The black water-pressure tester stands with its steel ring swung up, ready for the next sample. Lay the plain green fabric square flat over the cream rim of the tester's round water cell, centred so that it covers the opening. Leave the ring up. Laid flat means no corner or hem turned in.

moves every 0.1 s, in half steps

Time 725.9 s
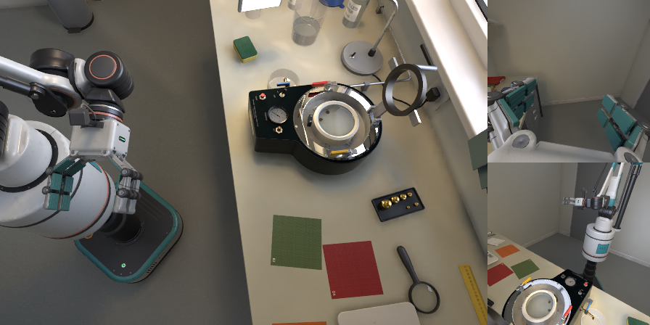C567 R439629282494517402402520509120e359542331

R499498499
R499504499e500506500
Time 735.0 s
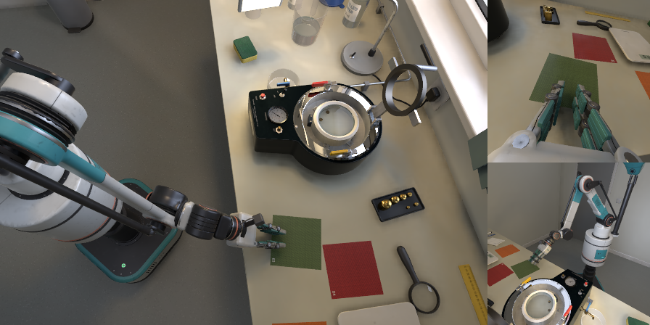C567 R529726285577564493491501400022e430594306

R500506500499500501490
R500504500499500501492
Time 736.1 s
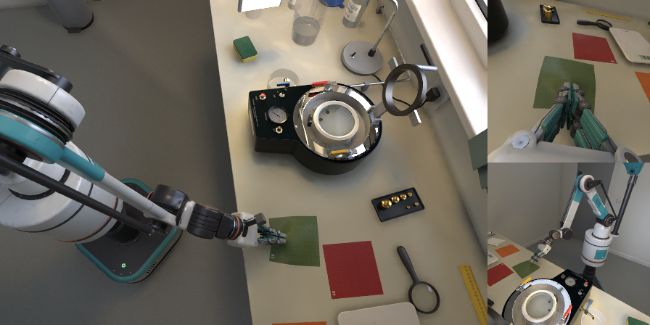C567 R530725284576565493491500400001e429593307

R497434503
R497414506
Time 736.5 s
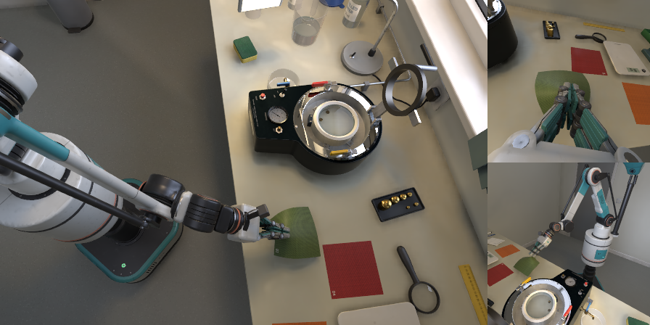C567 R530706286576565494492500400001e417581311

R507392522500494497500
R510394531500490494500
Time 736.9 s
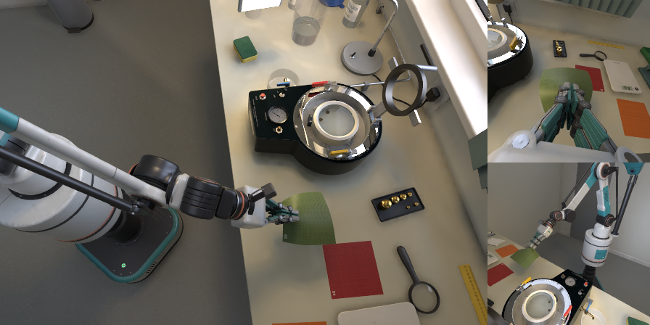C567 R533684294577564501501500400001e402571318

R523412561501474493500
R526422572501472490500
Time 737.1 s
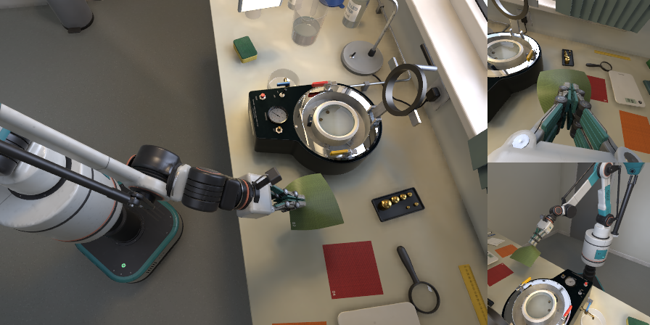C567 R536675301578562508510500401001e397568320

R532436583501472490500
R532450589502472491500
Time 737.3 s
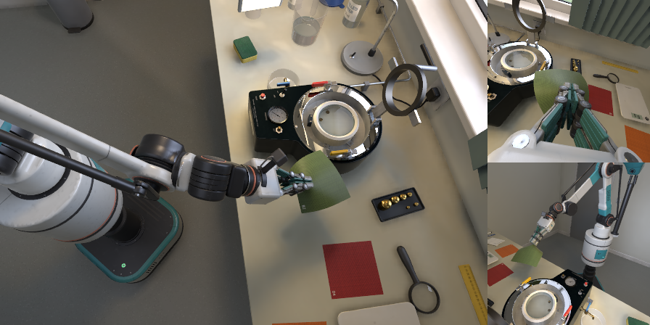C567 R540669310579560516520500402001e395568322

R529468584503478494500
R526480570501486496500
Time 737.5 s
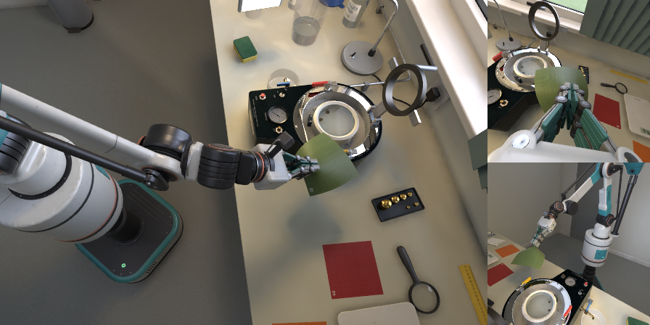C567 R543666318578559522527500404001e396568323

R519488553
R512494538
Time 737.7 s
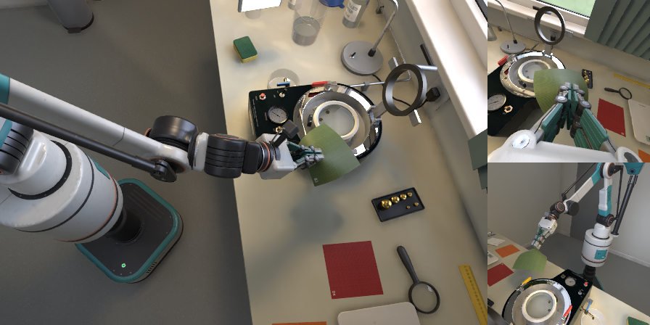C567 R546666324578558523529500404001e397568324

R504496520501498499500
hold
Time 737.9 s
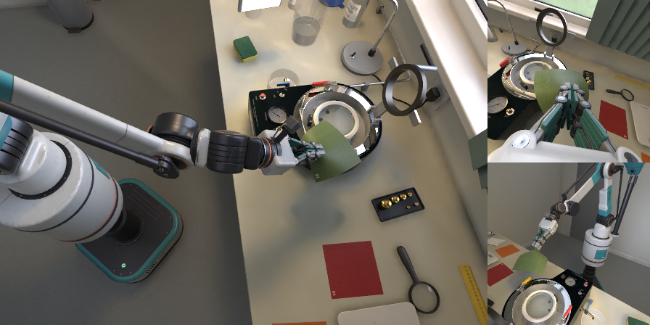C567 R546666325578558524529500404001e398568325

hold
hold
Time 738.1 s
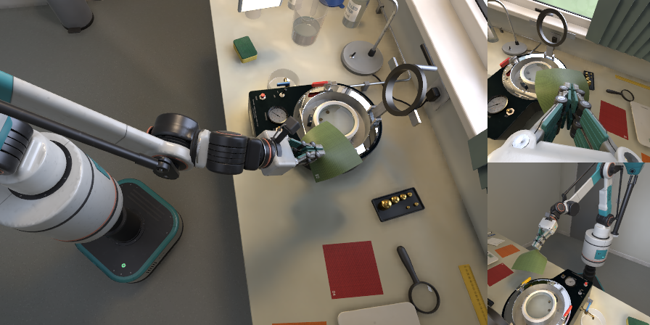C567 R546666325578558524529500404001e398568325

hold
hold
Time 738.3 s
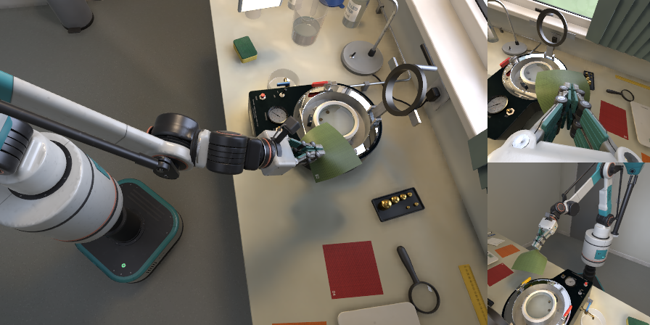C567 R546666325578558524529500404001e398568325

hold
hold
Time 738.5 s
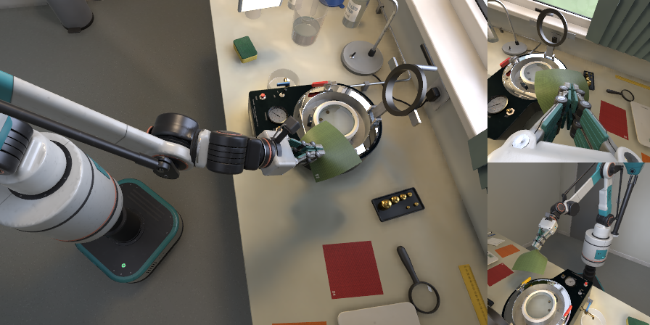C567 R546666325578558524529500404001e398568325

hold
hold
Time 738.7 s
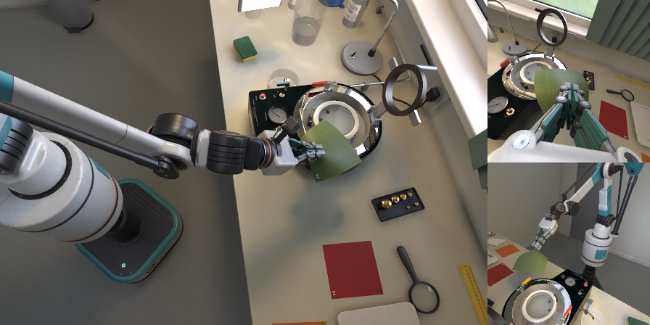C567 R546666325578558524529500404001e398568325

hold
hold
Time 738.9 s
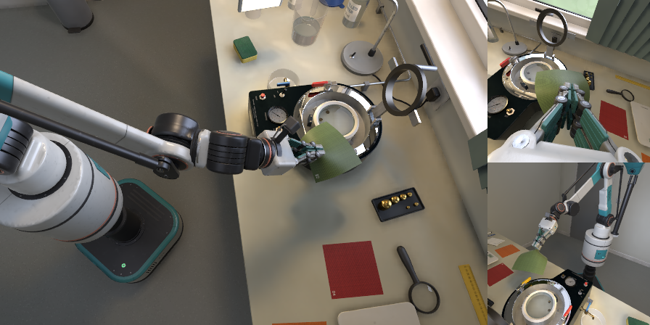C567 R546666325578558524529500404001e398568325

hold
hold
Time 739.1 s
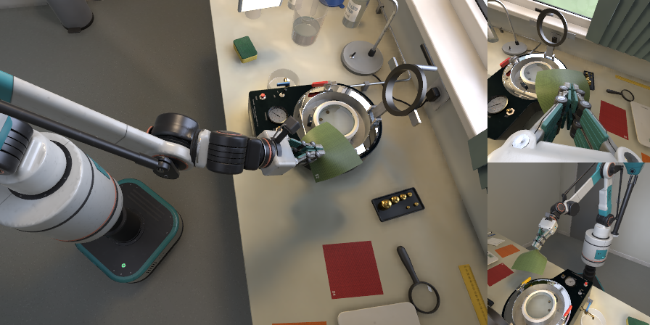C567 R546666325578558524529500404001e398568325

hold
hold
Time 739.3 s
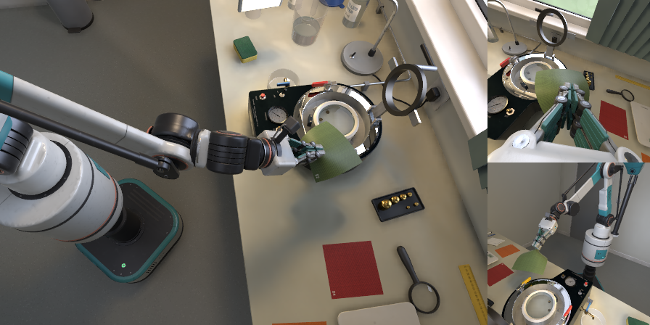C567 R546666325578558524529500404001e398568325

hold
hold
hold
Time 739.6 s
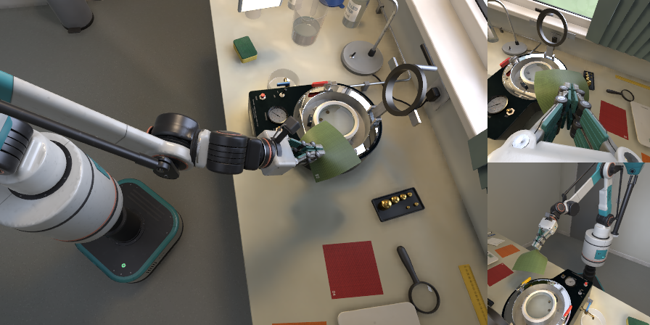C567 R546666325578558524529500404001e398568325

R505496515
R514496535
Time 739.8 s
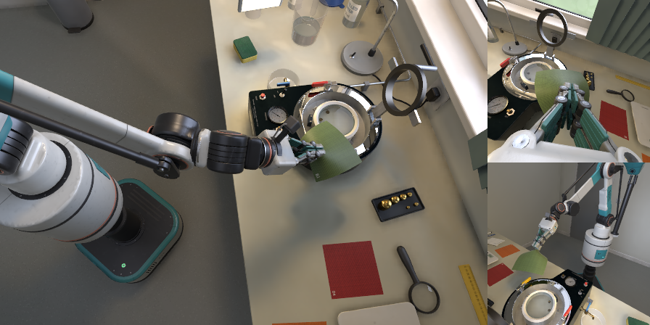C567 R547666326578558524529501404001e398569325

R524498557
R530498571
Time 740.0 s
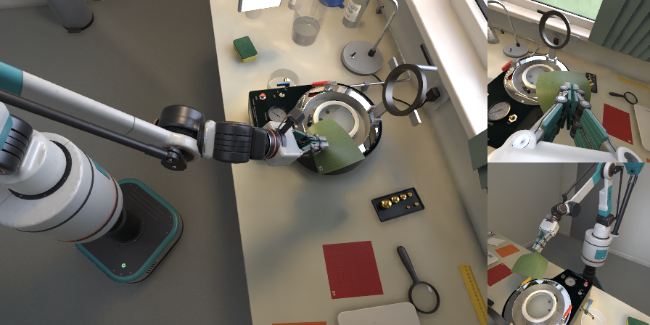C567 R550666332578558524529500404001e400569327

R535500581
R537502588
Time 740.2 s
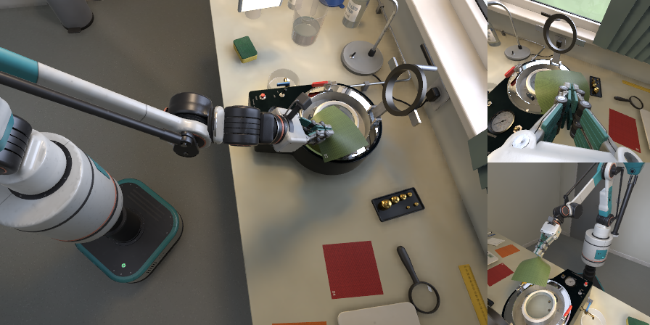C567 R554666341578558524529500404001e403571330

R538512589
R535522583
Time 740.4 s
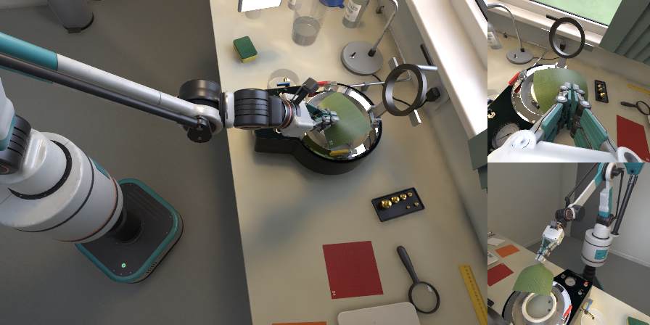C567 R559668351578558524529500404001e407573333

R527540565
R519552547
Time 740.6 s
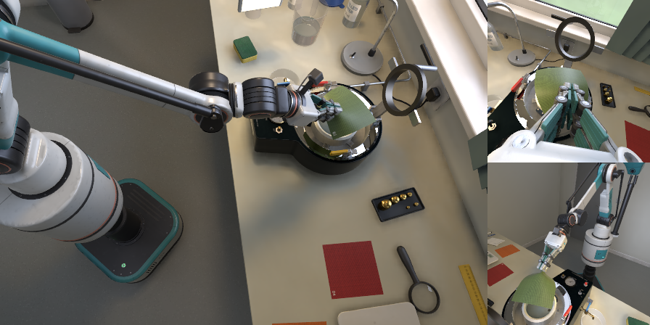C567 R563672359578558524529500404001e412576336

R510556528
R502552513
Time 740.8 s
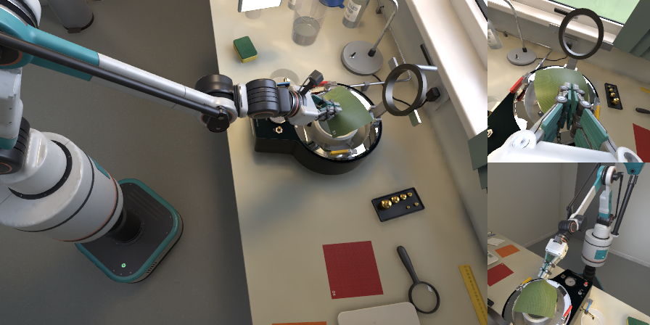C567 R564677362578557524529500404001e417579337

R496546504
R494540500
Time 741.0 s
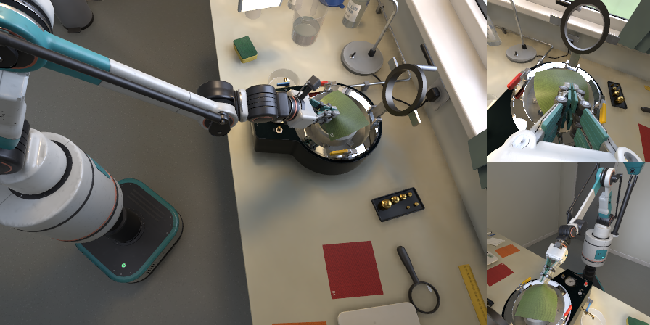C567 R565685363578557524529500404001e420582338

R491536498
R491532495
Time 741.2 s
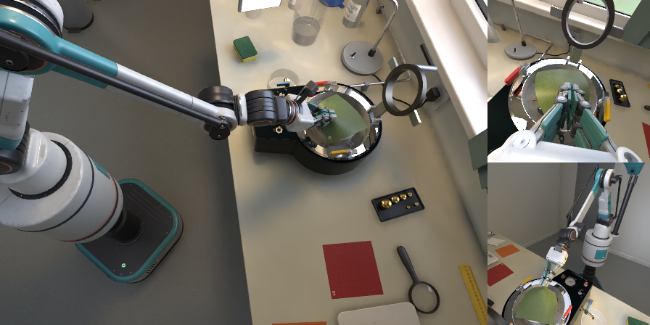C567 R564689363578557524529500404001e423583338

R491528495
R493522496
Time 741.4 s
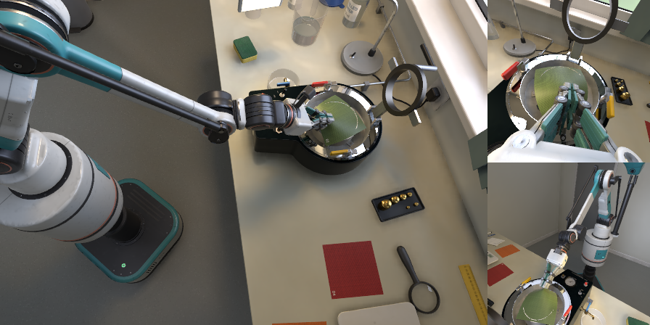C567 R563693363578557524529500404001e424585338

R496512499
hold
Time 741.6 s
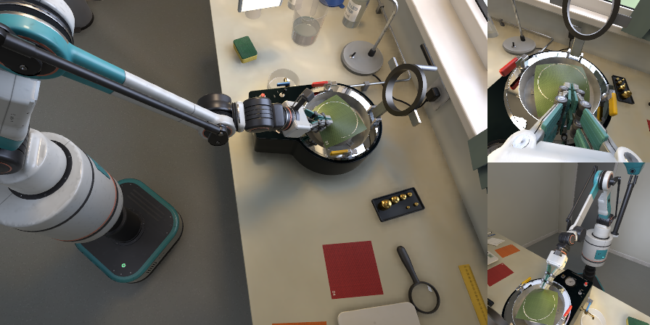C567 R563695362578557524529500404001e425586338

hold
hold
hold
